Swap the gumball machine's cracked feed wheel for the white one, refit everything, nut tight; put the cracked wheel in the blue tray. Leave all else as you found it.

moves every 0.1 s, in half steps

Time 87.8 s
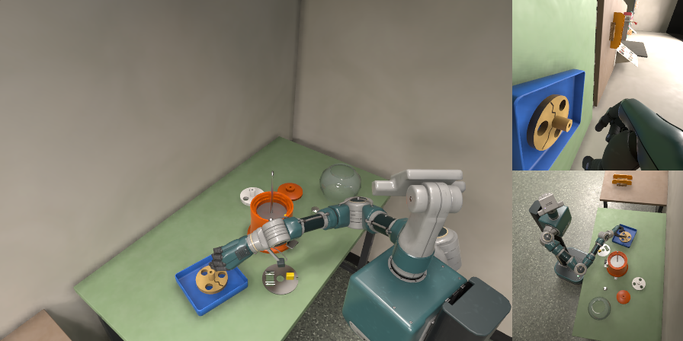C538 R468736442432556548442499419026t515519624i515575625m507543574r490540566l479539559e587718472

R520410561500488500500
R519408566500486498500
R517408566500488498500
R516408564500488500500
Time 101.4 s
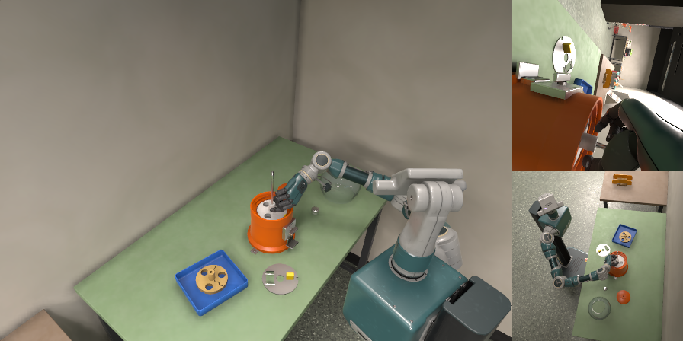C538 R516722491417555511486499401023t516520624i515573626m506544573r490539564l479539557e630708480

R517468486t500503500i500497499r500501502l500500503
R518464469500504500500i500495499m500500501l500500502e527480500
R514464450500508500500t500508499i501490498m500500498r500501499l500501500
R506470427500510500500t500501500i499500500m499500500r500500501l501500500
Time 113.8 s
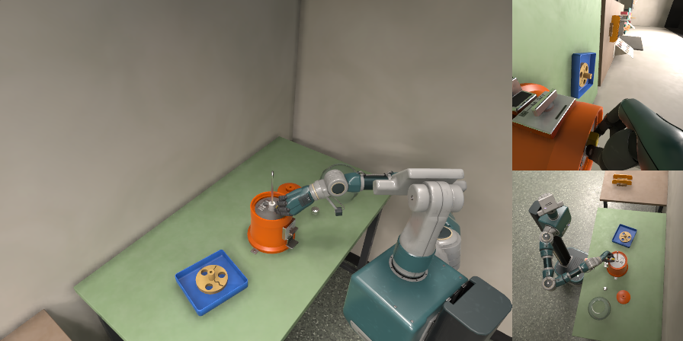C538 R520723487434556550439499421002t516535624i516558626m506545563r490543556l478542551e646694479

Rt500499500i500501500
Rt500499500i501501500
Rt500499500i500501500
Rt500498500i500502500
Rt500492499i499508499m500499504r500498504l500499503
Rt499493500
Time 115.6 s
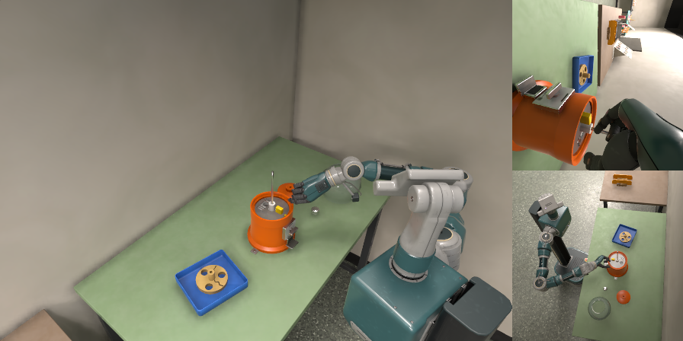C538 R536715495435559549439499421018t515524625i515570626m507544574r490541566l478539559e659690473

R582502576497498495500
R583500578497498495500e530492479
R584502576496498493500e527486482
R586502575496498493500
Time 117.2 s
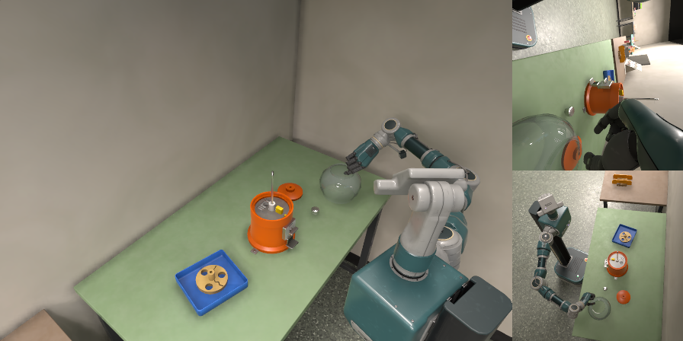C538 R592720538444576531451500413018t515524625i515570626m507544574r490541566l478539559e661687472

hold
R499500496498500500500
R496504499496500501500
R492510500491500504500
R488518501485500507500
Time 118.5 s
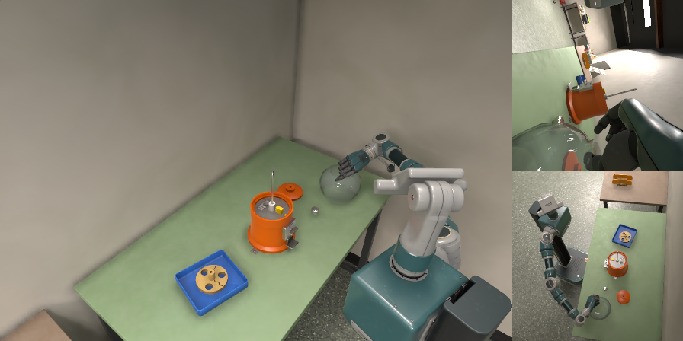C538 R585732539429570504455459421018t515524625i515570626m507544574r490541566l478539559e641698480

R495506495497502503500
R499502494498500500500
hold
hold
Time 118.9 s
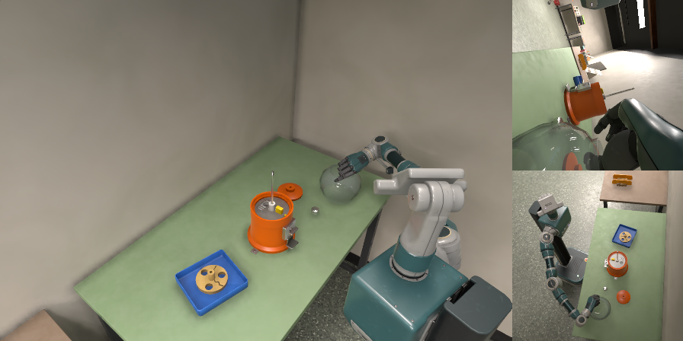C538 R584733539427569502456456422018t515524625i515570626m507544574r490541566l478539559e639699481

Rt500506500i500494500
hold
Rt500505500i500494500
Rt500505500i500494500
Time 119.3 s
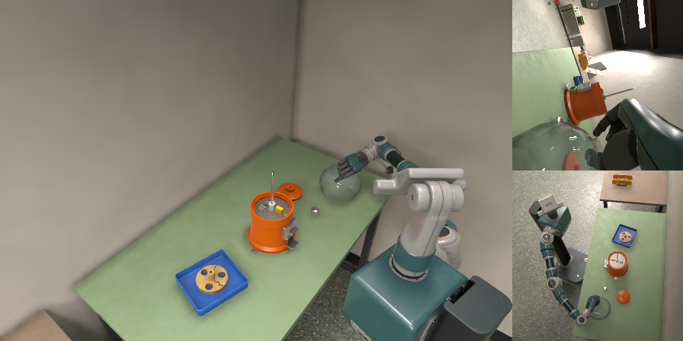C538 R584733539428569502456456422010t515529625i516565626m507544574r490541566l478539559e639699481

Rt500504500i500494500
Rt500505500i501494500
Rt500505500i501493500
Rt500505500i501494500
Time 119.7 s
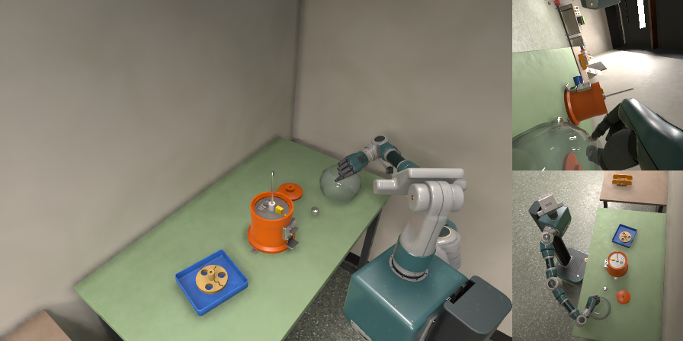C538 R584733539428569502456456422000t515535625i516557626m507544574r490541566l478539559e639698481

Rt500505500i501493499
Rt500505500i500498499
Rt500505498i501492497
Rt501513495i503484494m500500497r500500498l501500498
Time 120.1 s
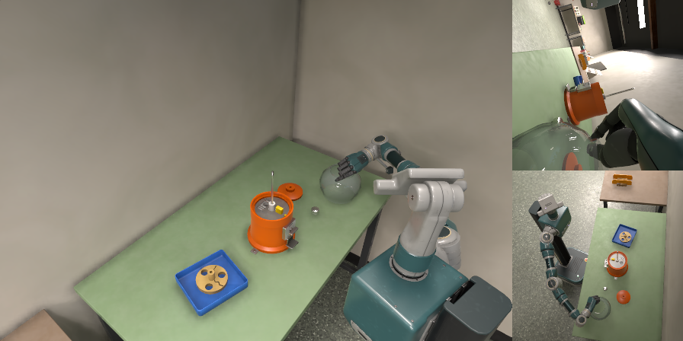C538 R584733539428569502456456422000t516539625i516555626m507544574r490541566l478539559e639698481

Rt502520491i505476490r500500497
Rt502522491i504475489m500500497r500500497l501500497
Ri504477489m500500497r500500497
Rt501522490m500500497r500500497l501500498
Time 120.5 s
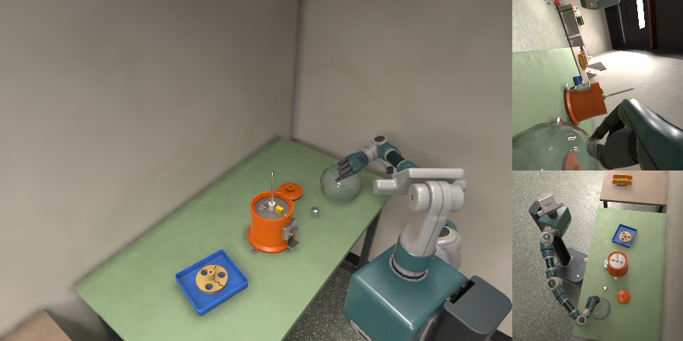C538 R584733539427569502456456422000t517539624i516552626m507544570r490540562l479539556e639699481

R499498494m500500497r500500497l500500498
R499490494t500522490m500500497r500500497l500500498
R499480494
R496462493t499521491m500500497r500501497l500501498
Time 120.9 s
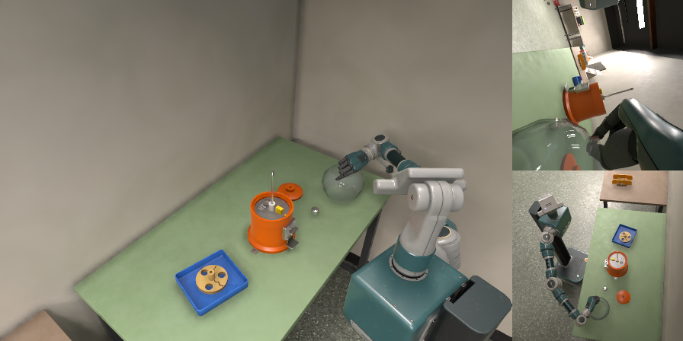C538 R584732539428569502456456422000t517539624i517552625m507544567r490540559l479540554e639698480

R490446490
R478430484i504479490m500500497l500501498
R464420477502498500500
R448414468t499522490m500501498r499501499l500501499
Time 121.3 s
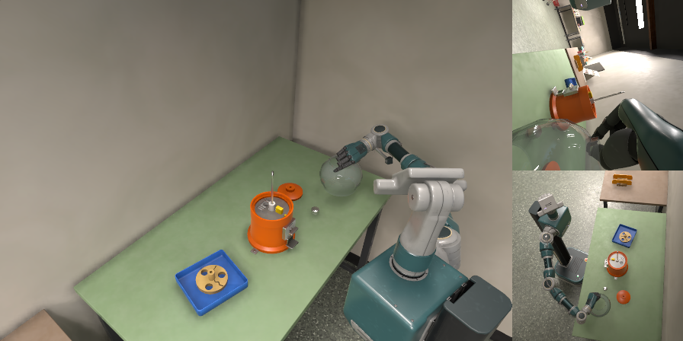C538 R579717536428569502457456421000t518539624i517551625m507544563r490541557l478541552e644695480

R436414463502496500500
R430412460502496500500e493474508
R428412461500496500500e486470509
R427412459500496500500
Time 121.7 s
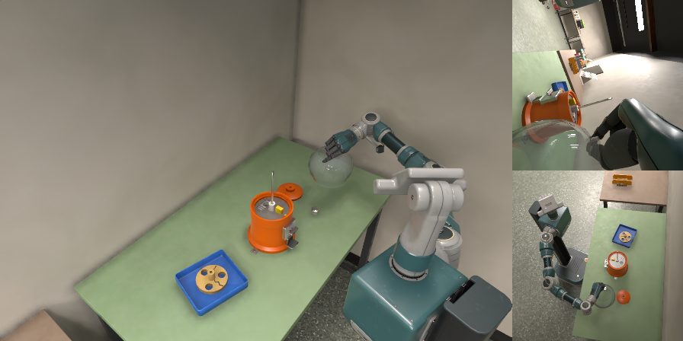C538 R566702530428569500458457420000t518539624i517551625m507545562r490542556l478542551e644690480

R429412458500496502500t498521491r500501500
R432412453502496502500
R436412451502496500500
R439412446502496500500
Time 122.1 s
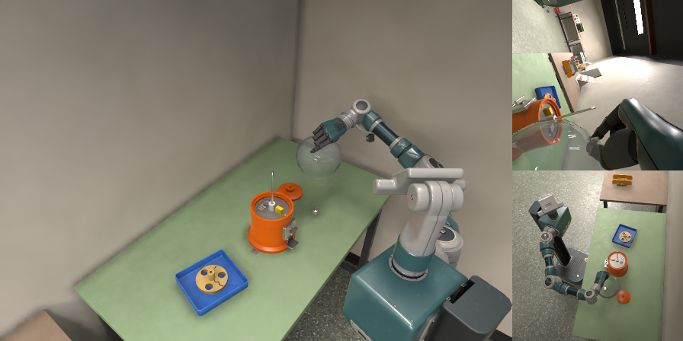C538 R551682520428569497461457419000t517539624i517551625m507545562r490543556l478542551e639685482

R442412441500494500500e472468510
R445412438e473464508
R449412437500496500500e471466506
R449412435502496502500e465464508
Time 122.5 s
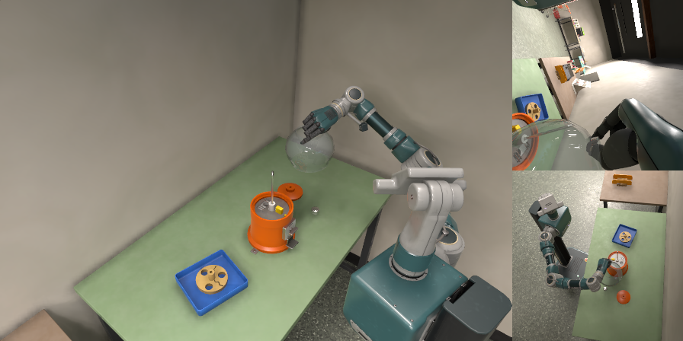C538 R540665508428569495464456418000t518539624i517551625m507545562r490543556l478542551e633678484

R447414436502496502500e461462507
R443420435500496500500e460462503
R438432432500496500500t497521491e454464504
R431450427502496500500e455472502
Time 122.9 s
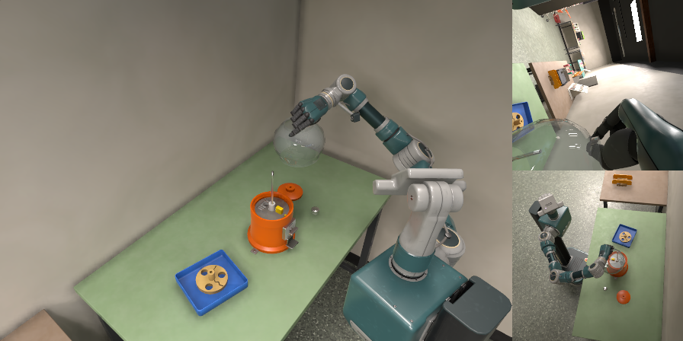C538 R528650495428569492467456417000t517539624i517551625m507545562r490543556l478542551e625671485

R424466427502496502500e451478503
R427488430500496502500e457492501
R433508437500496500500e462504502
R450536452e480520502
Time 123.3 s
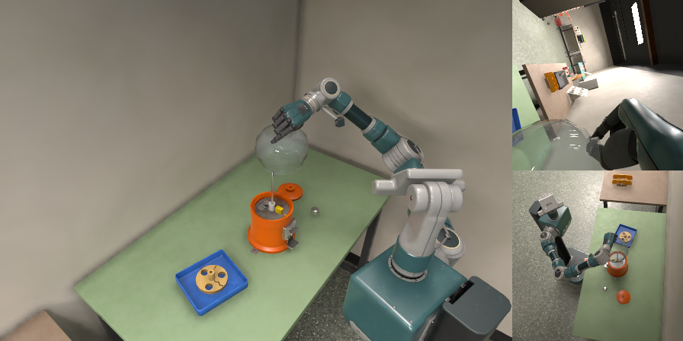C538 R513649482429569490469456416000t517539624i517551625m507545562r490543556l478542551e616668485

R466558465500498502500e497532505
R485584481e513548505
R496596491e521556504
R501606496t496522491e525560503
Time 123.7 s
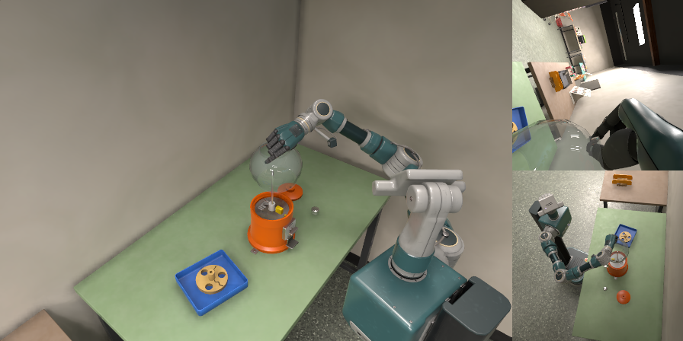C538 R510667479428569490469456416000t517539624i517551625m507545562r490543556l478542551e618677486

R501602496e520556500
R501592496e520546498
R501584496e516542497
R499558496e510526498
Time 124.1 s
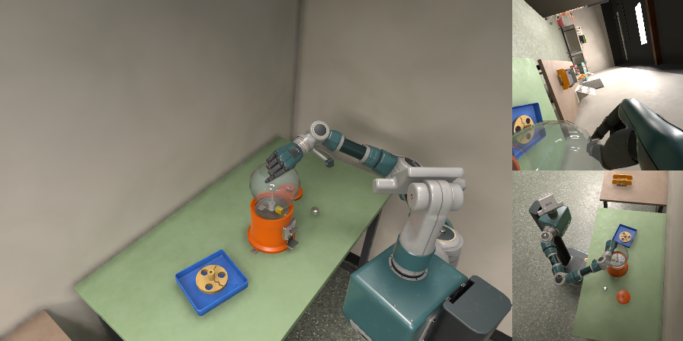C538 R510685479428569490470456416000t517539624i517551625m507545562r490543556l478542551e622687485

R499536496
R501516496
hold
hold
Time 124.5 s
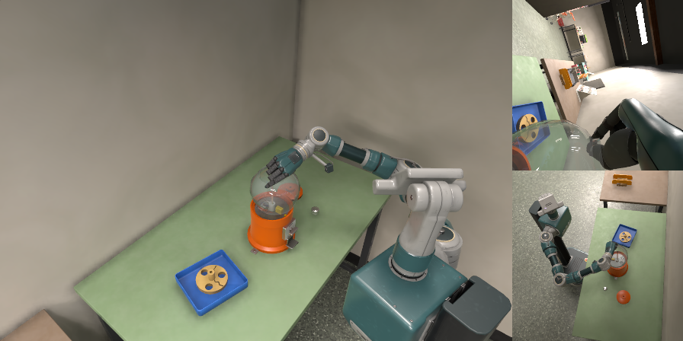C538 R510689479428569490469456416000t517539624i517551625m507545562r490543556l478542551e624689485

hold
R497498497502498502500
R497502497503498503500
R497508497503500505500
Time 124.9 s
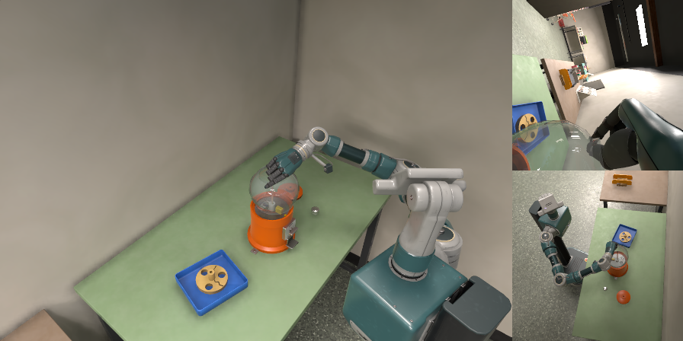C538 R510689479427568490471456415000t517539624i517551625m507545562r490543556l478542551e623690485

R497512497502502508500
R497516495502500508500
R497518495502500508500
R497520495t495522490
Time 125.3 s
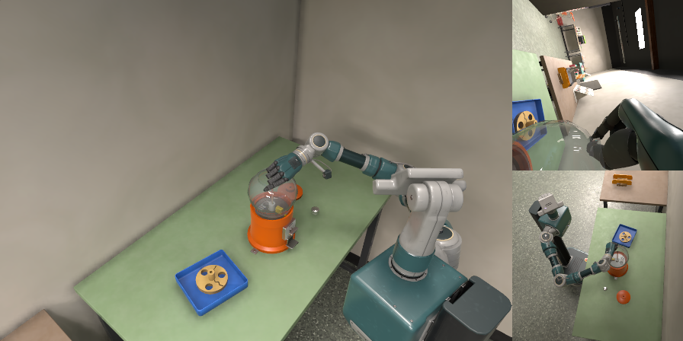C538 R509693479423564491473455415000t517539624i517551625m507545562r490543556l478542551e624693485

R499518496502500502500
R500514498
R500510498
R500506498
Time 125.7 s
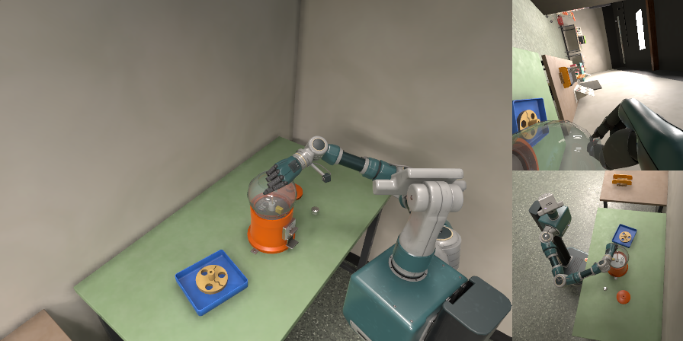C538 R509696478423563491473456415000t516539624i517552625m507545562r490543556l478542551e625695484

R500504498
hold
R500502500
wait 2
R502498500
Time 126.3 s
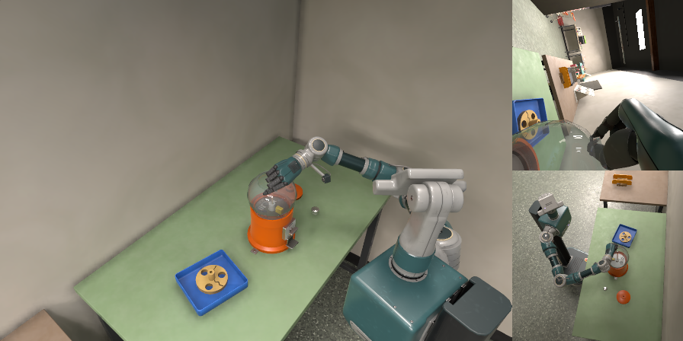C538 R509696478423563491473456415000t516540624i517552625m507545562r490543556l478542551e625696484

R502494500
R500488500
R500480498
R499472496e498484502
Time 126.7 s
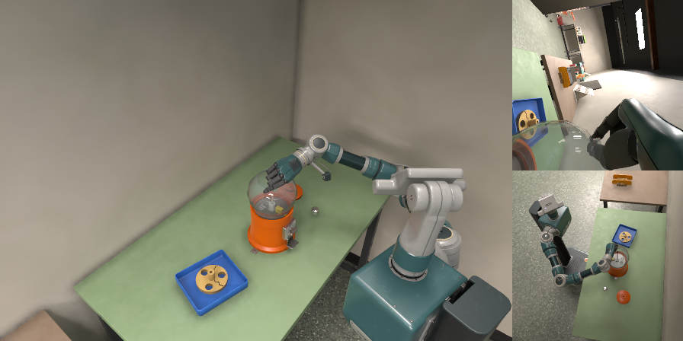C538 R509694479423563491473455415000t516539624i517552625m507545562r490543556l478542551e624695484

R501468494e498482502
R501472496e497484503
R499476496e497486503
R500482498
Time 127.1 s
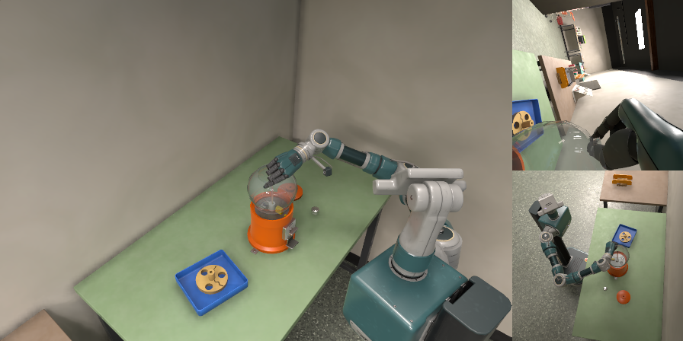C538 R509689479423563491473455415000t516539624i517552625m507545562r490543556l478542551e624692485

R499488496
hold
R499496496
hold
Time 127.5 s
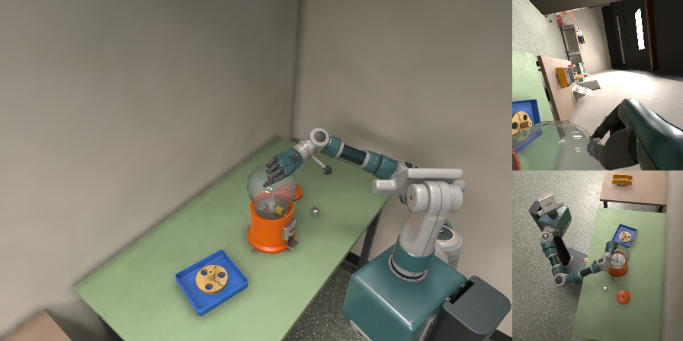C538 R509688479423563491473455415000t516539624i517552625m507545562r490543556l478542551e624691485

hold
R501500496500500500500
R501504496
R501508496498500500500
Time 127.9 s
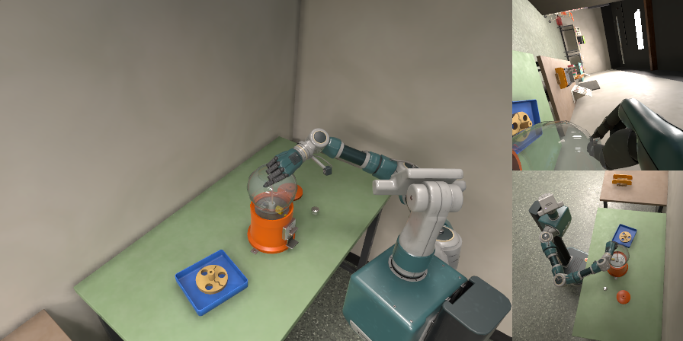C538 R509688479423563491473455415000t516539624i517552625m507545562r490543556l478542551e624691485

R499510496
R499514496498500500500
R499518496
R499522496498500500500
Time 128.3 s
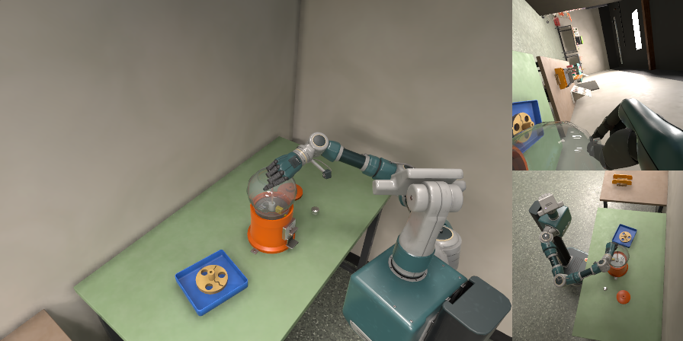C538 R509692479423563490473453416000t516539624i517552625m507545562r490543556l478542551e624694484

R499520496
R501518496
R501514496
R500512498
